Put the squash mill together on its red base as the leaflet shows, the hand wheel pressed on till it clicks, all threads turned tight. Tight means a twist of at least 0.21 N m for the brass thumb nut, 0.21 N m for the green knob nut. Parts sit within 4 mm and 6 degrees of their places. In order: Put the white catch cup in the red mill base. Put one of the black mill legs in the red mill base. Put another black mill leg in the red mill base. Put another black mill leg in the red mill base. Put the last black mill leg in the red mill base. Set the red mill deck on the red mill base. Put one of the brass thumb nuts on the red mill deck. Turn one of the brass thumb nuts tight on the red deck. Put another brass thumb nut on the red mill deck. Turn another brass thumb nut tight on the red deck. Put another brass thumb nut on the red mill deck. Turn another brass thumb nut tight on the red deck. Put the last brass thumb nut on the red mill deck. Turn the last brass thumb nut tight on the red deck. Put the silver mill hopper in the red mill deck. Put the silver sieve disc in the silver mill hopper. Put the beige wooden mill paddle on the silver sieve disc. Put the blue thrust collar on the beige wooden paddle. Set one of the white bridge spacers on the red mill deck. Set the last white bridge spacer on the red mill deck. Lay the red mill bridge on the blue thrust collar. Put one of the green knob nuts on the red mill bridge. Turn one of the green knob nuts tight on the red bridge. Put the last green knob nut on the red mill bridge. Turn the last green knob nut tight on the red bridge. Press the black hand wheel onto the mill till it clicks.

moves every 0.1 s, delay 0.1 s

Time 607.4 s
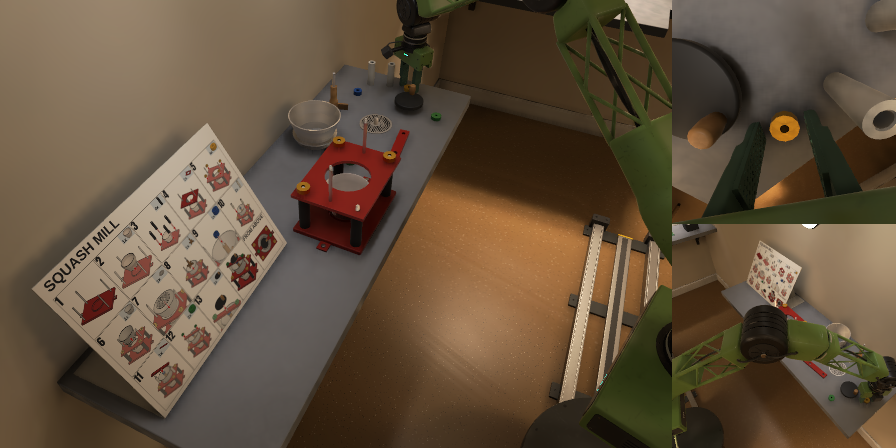C546 R556709594500600500444500583040e605590506

R500500500500500500460
hold
hold
hold
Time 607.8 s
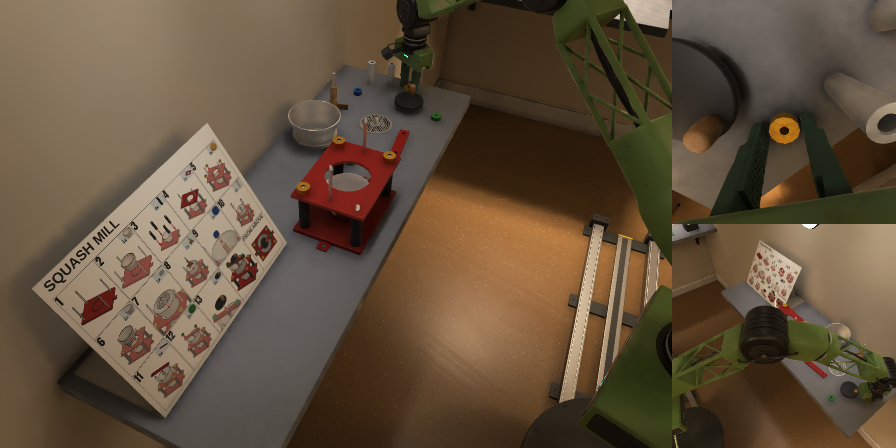C546 R556709594500600500444500583027e605590506

hold
hold
hold
hold
R500489499
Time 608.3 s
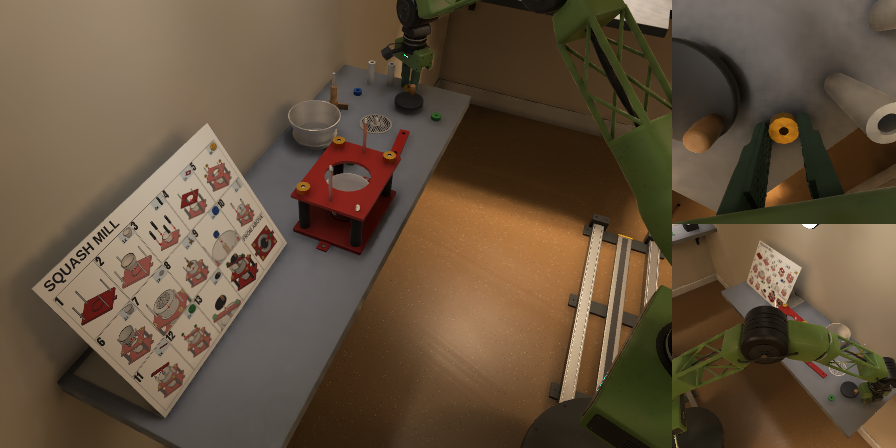C546 R556709594500600500444500583027e605590506

R500477497500499500500
R498465489500496500500
R494458481500493500500
R492454473500491500500
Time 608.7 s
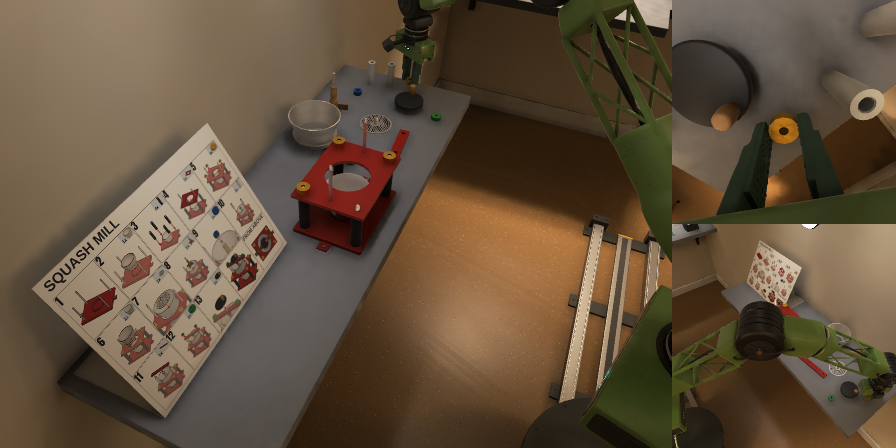C546 R555698591500600500440500580027e607581500

R492456469500489500500
R492460466500487500500
R491460464500487500500
R490461463500487499500
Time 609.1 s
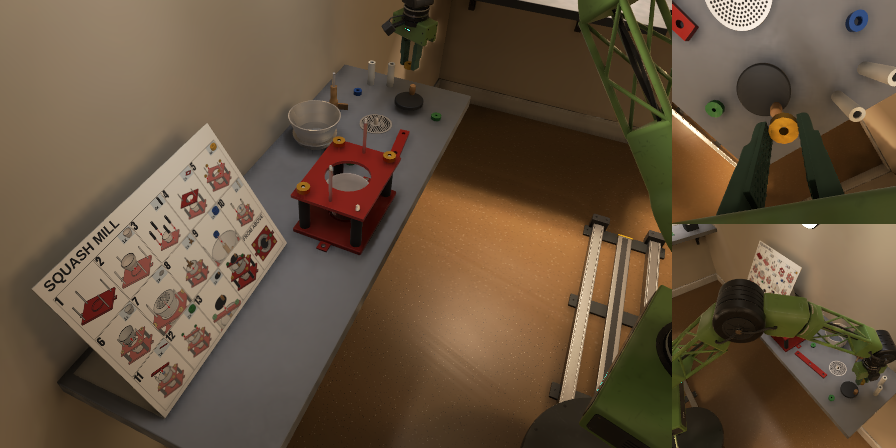C546 R551679577499600501427499569027e608567486

R489463461499486499500
R489466460499485500500
R489468458499485500500
R488470456500484500500
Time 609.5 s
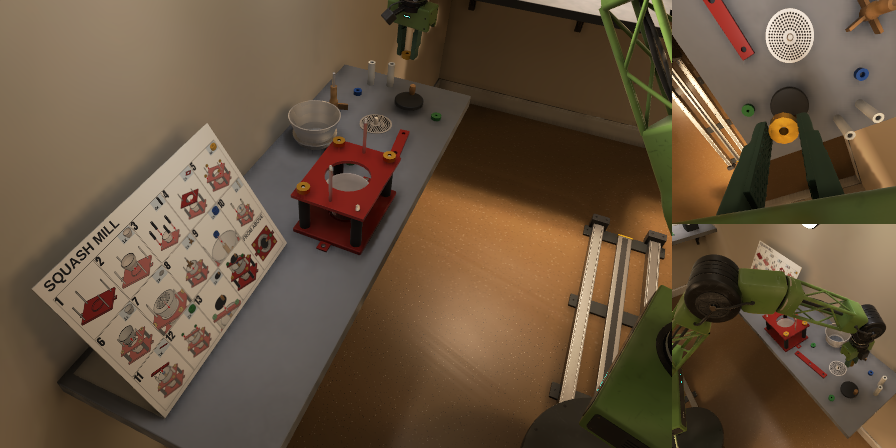C546 R547663560500600501414500551027e610555471

R487474454500483500500
R488477452499483500500
R487481451499482500500
R486486450500482500500
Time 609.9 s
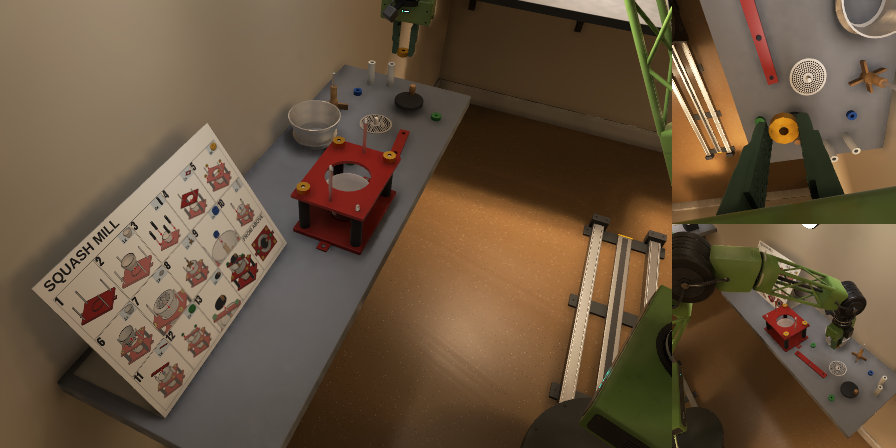C546 R541652539500600500404500527027e611545455

R486490449500482500500
R486495448499481500500
R486498447499481500500
R486501447500481500500
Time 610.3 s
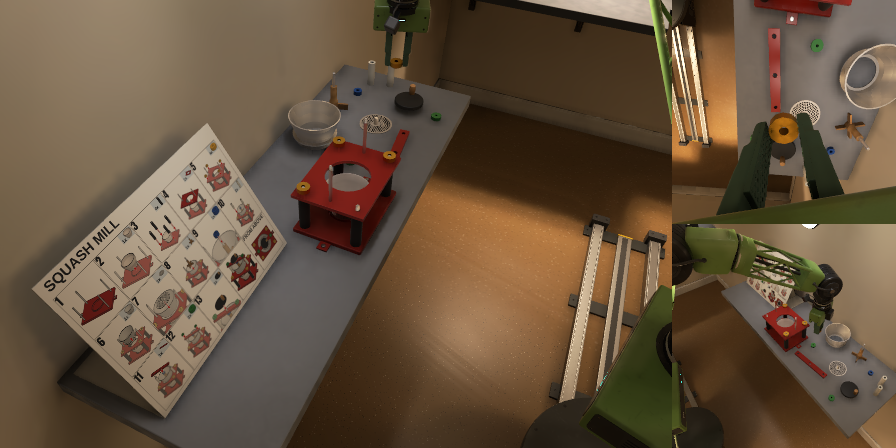C546 R535649516500600500400500499027e611539441

R486501448500481500500
R486503448499481500500
R486505448499481500500
R486506448499481500500
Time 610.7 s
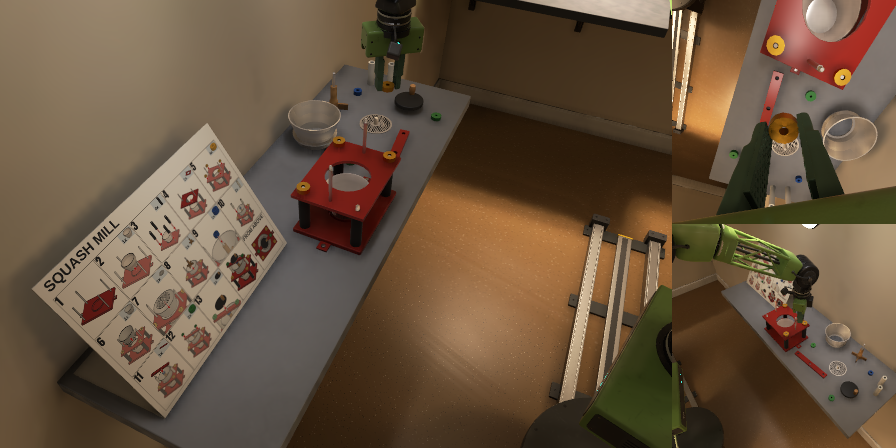C546 R528650493500600500405500470027e611534429

R486508448500481500500
R486512449500482500500
R487515450499482500500
R487520452499482500500
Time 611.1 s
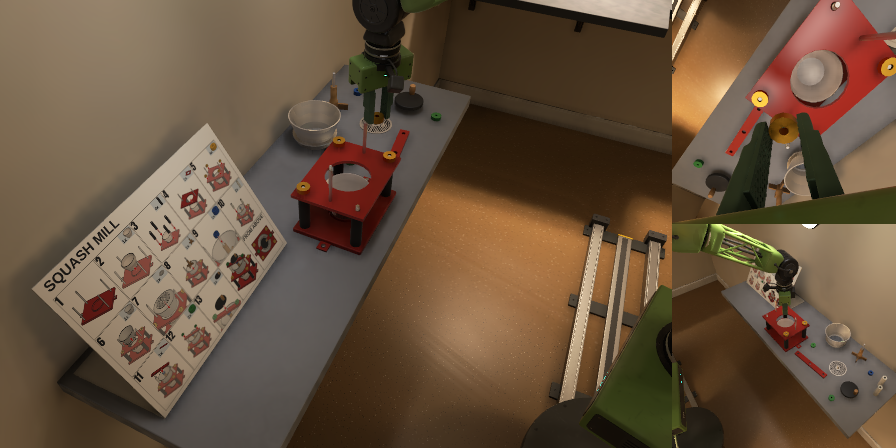C546 R522654471500600501417500444027e608533419

R487522452499483500500
R488522454500484500500
R489520460500485501500
R492514470499489501500
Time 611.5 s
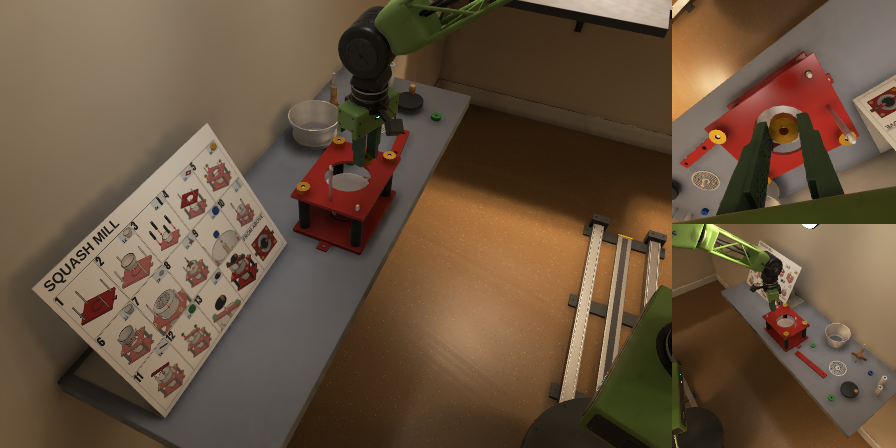C546 R517664450500600500434500425027e603534412

R495509481499493500500
R498504491
hold
hold
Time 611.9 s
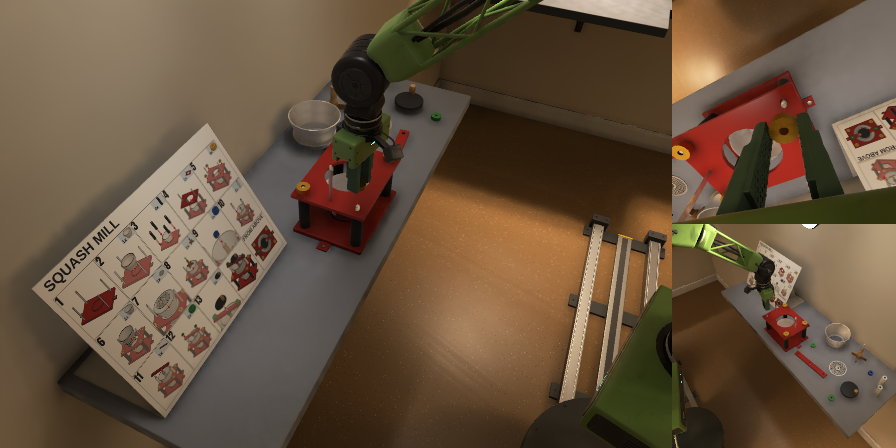C546 R515668443500600500441500419027e601534410

hold
R499508501
R499517501
R499523501
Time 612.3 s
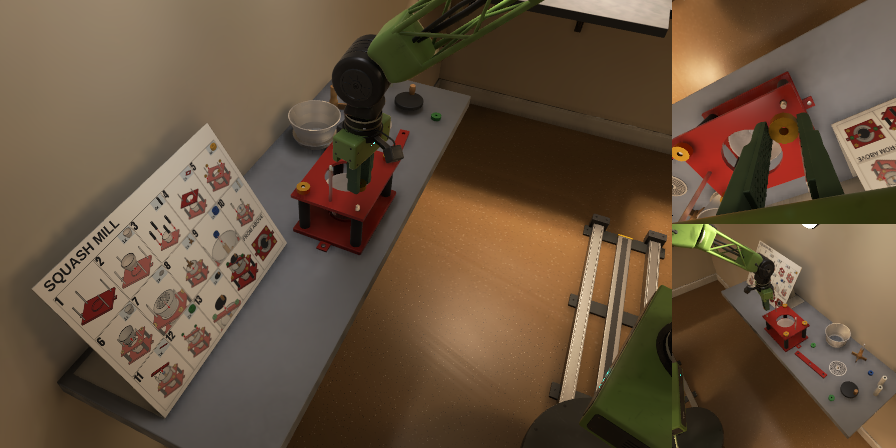C546 R515670443500600500441499419027e599535411

R500523500
R500518500
R500512500
R501509500
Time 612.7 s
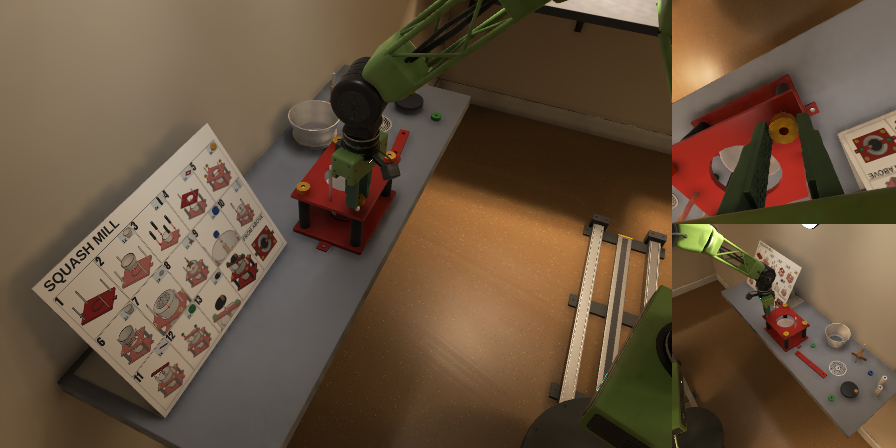C546 R514679443500600500441499419027e595538413

R500508500
R500504500
hold
hold
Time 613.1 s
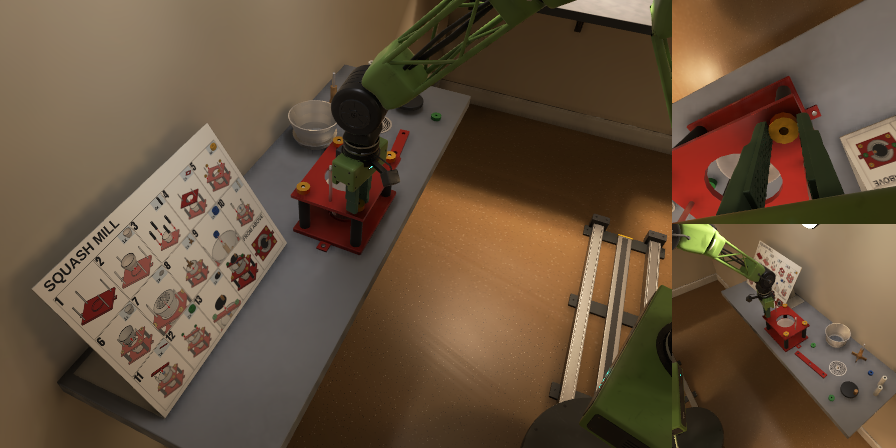C546 R515681443500600500441499419027e594539413

R500501500500517500500
R500501500500534500500
R500501500500540500500
R500501500500540500500
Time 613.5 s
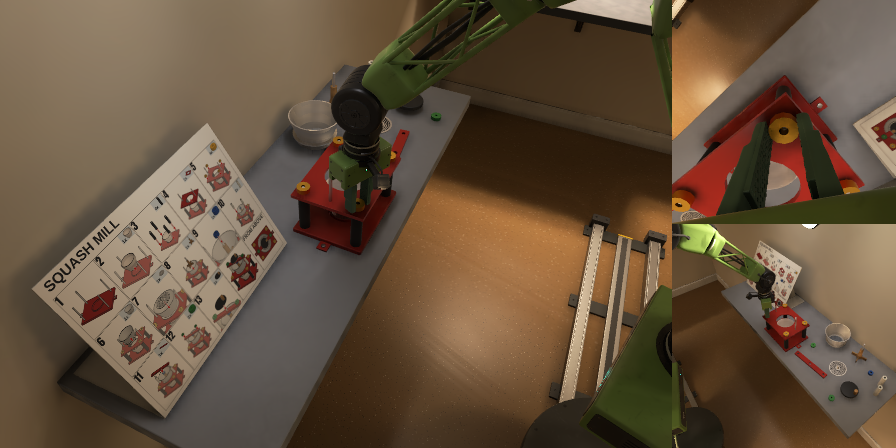C546 R515681443500600500414500448027e594539413

R500501500500540500500
R499501500500541500500
R499501500500541500500
R499501500500541500500
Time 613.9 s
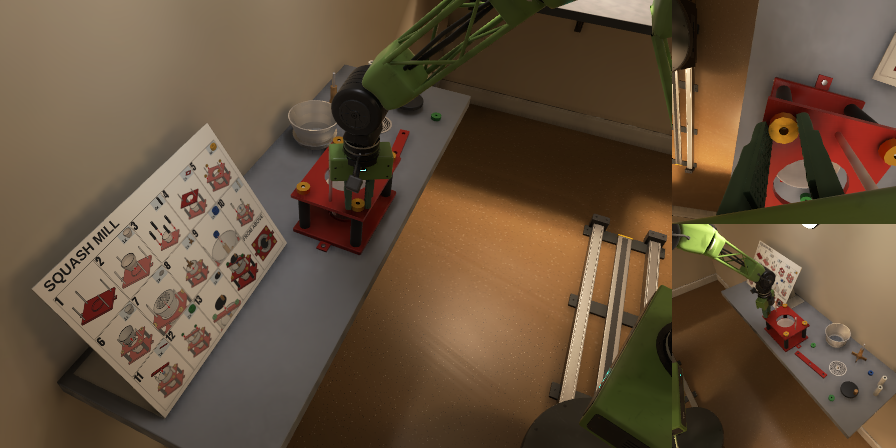C546 R515681443500600500400500507027e594539413

R499501500500541500500
R499501500500541500500
R499501500500541500500
R499501500500541500500
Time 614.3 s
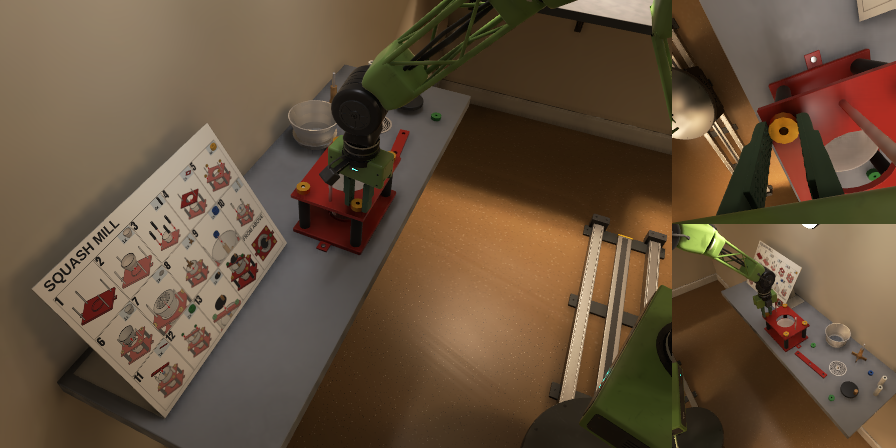C546 R515681443500600500422500563027e594539413

R499501500500540500500
R499501500500540500500
R499501500500541500500
R499501500500541500500
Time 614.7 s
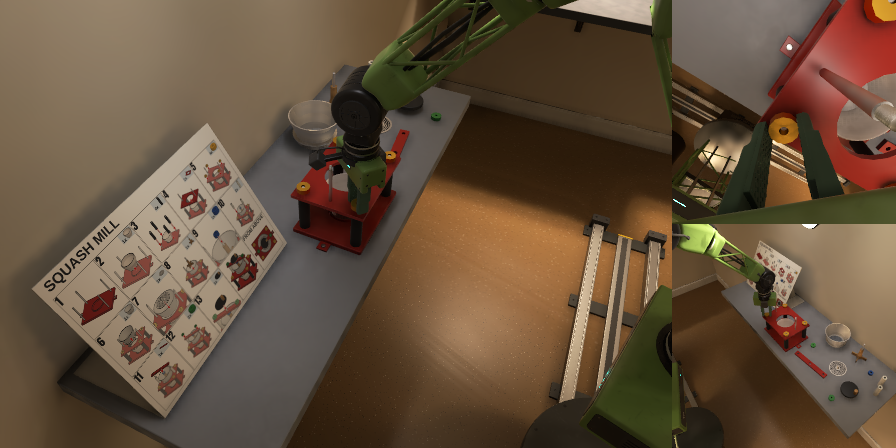C546 R515681443500600501472500596027e594539413

R499501500500541500500
R499501500500541500500
R499501500500541500500
R499501501500541500500
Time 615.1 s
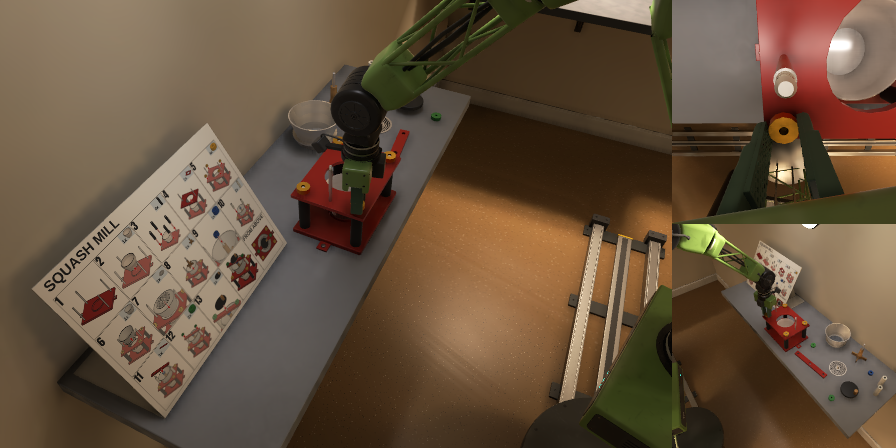C546 R515681443500600501532499595027e593539413

R499501501500541500500
R499501501500540500500
R499501500500540501500
R499501501500541501500
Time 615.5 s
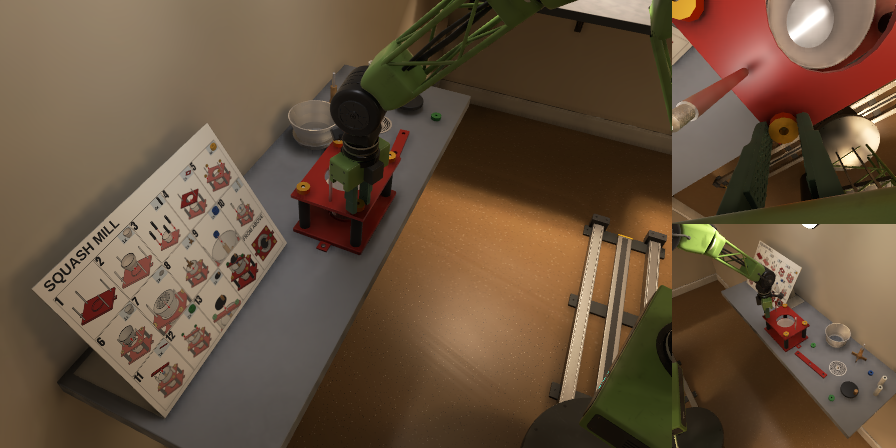C546 R515681443500600500581500559027e593539413

R499501501500541500500
R499501501500541500500
R499501501500541501500
R499501501500541501500
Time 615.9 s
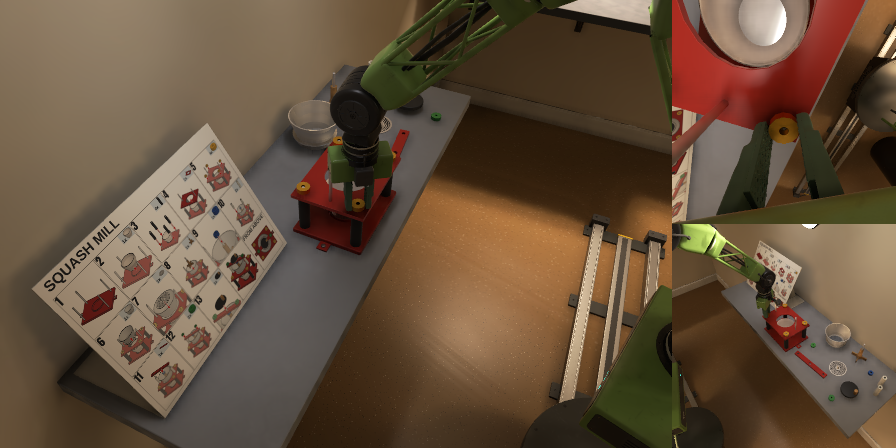C546 R515681443500600500600500502027e593539413

R499501501500541500500
R499501501500541500500
R499501501500541501500
R499501501500540500500
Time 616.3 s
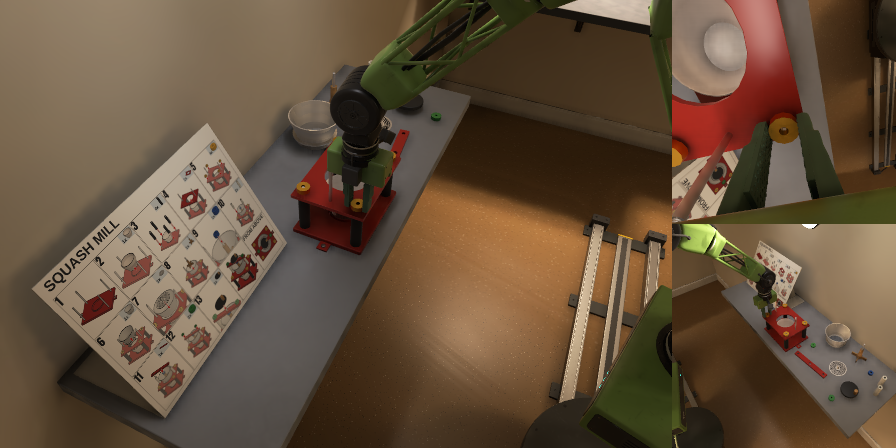C546 R515681443500600499583500444027e593539413

R500501501500540500500
R500501501501541500500
R500501501501541500500
R500501501500541500500
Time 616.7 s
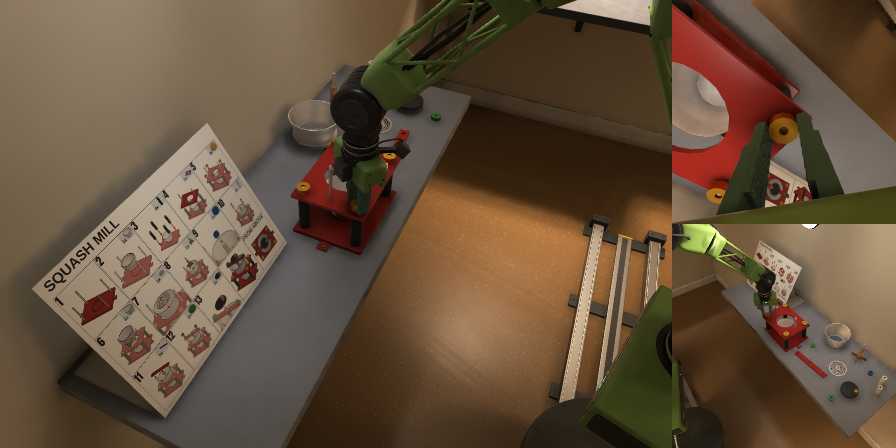C546 R515681443500600500536500407027e593539413

R500501501500541500500
R500500501501536500500
R500500501500520500500
R500500500500506500500
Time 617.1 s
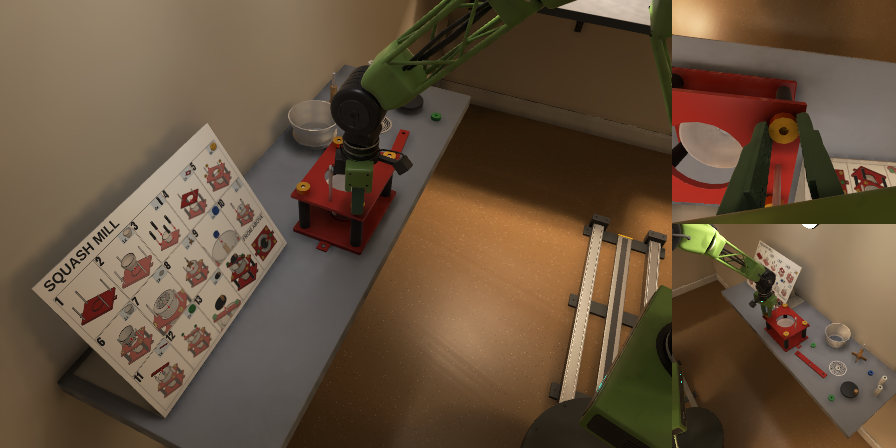C546 R515681443500600499489499401027e593539413

hold
hold
R500501501500500500510
R500501501500496500508
R500500500501482500500
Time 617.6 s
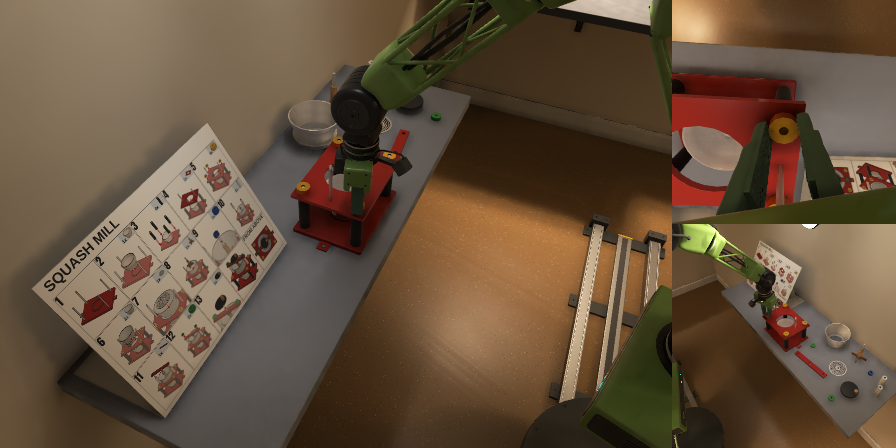C546 R515681443500600499489499401033e593539414

R500499500501468500500
R500499500500461500500
R500500500500460500500
R500500499500460500500
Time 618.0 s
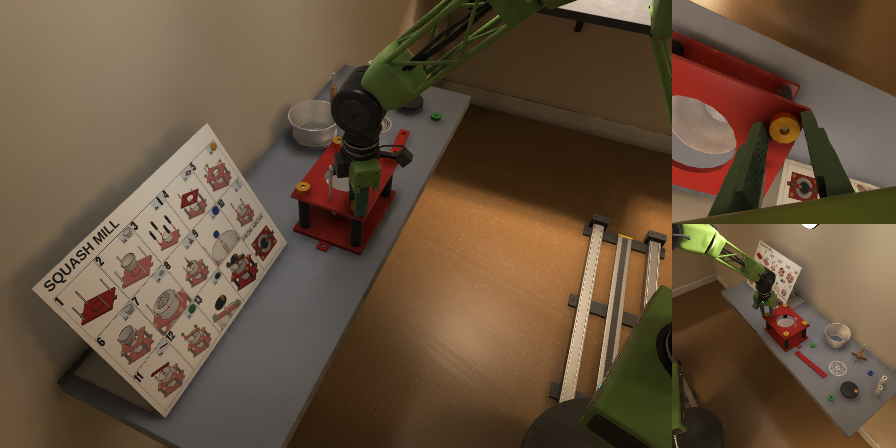C546 R515681443500600500537500407035e594539413

R500500500500460500500
R500500501500461500500
R500500500500461500500
R500500500500460500500
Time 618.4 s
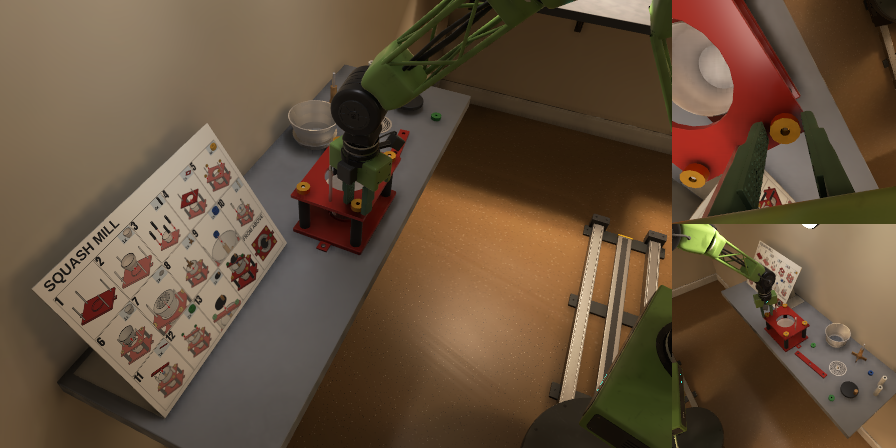C546 R515681443500600500583500444035e594539413

R500500500500460500500
R500500500500460500500
R500500500500460500500
R500500500500460500500
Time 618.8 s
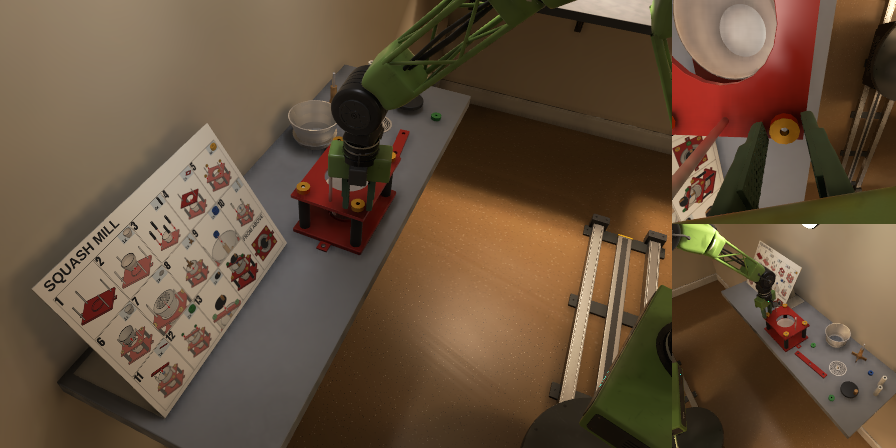C546 R515681443500600500600500502035e594539413

R500499500500460500500
R500500500500461500500
R500500500500461500500
R500500500500460500500
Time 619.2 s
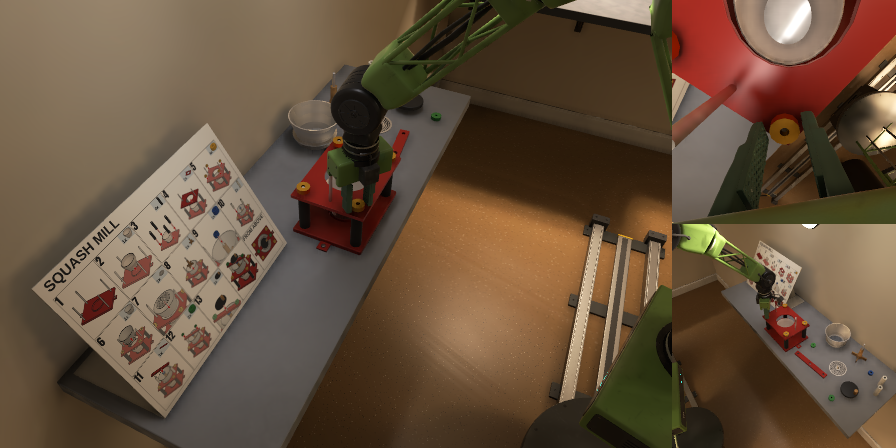C546 R515681443500600500581500558035e594539413

R500500500500460500500
R500500500500460500500
R500500500500460500500
R500500500500460500500
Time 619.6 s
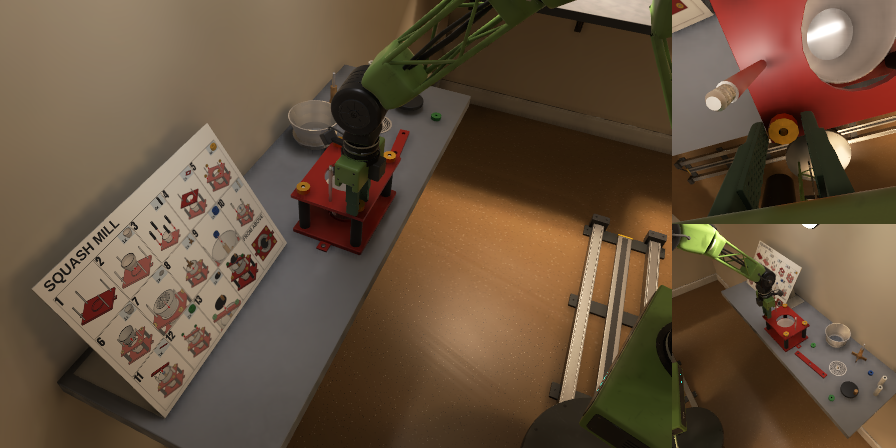C546 R515681443500600500533500594035e594539413

R500500500500460500500
R500500500500461500500
R500500500500461500500
R500499500501460500500
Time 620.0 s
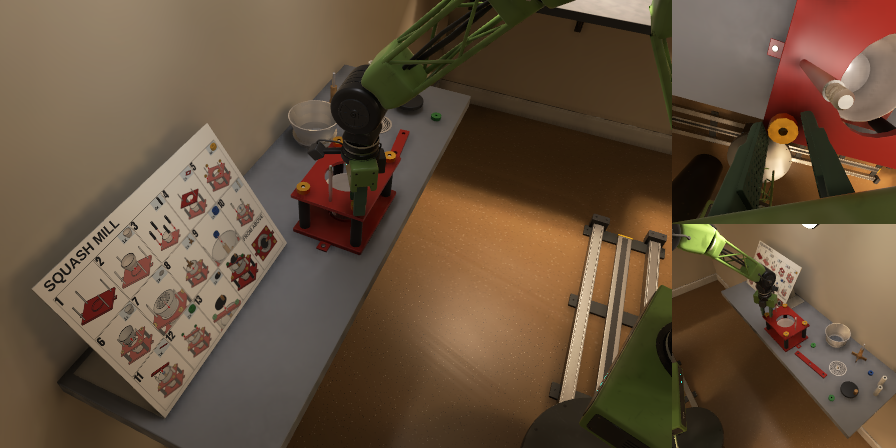C546 R515681443500600500473500596035e594539413

R500499500501460500500
R500500499500460500500
R500501500500460500500
R500500500500460500500
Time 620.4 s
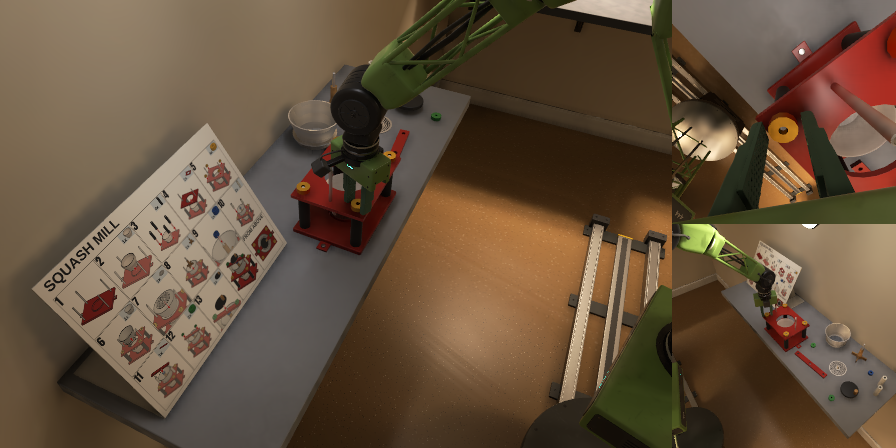C546 R515681443500600500423500564035e594539413

R500499500500461500500
R500500500500461500500
R500500500500460500500
R500500500500460500500
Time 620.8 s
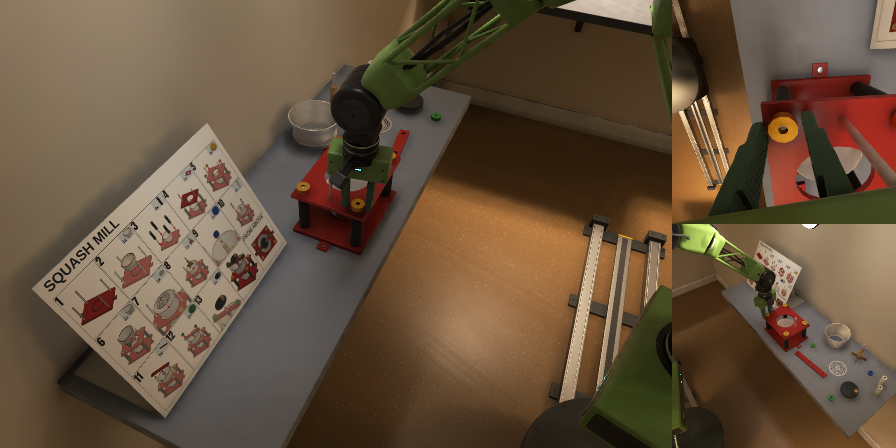C546 R515681443500600500400500509035e594539413

R500500500500470500500
R500500500500486500500
R500500500500498500465
hold
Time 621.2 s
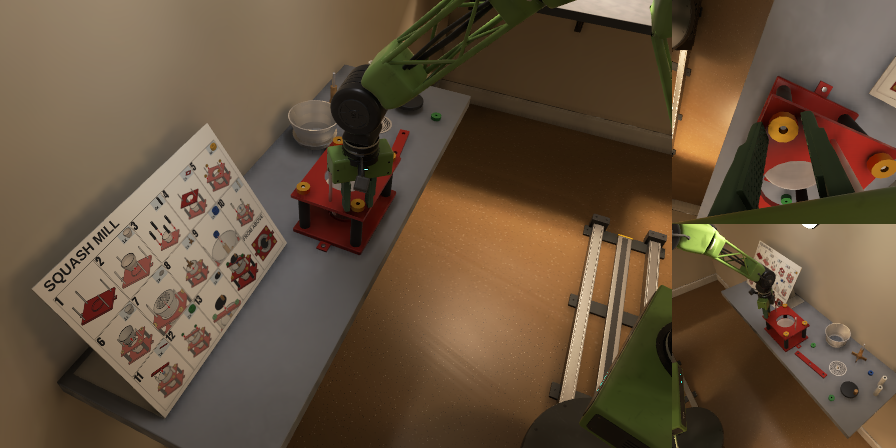C546 R515681443500600500404500473035e594539413

R500500500500510500500
R500500500500525500500
R499500500500536500500
R499500500500540500500
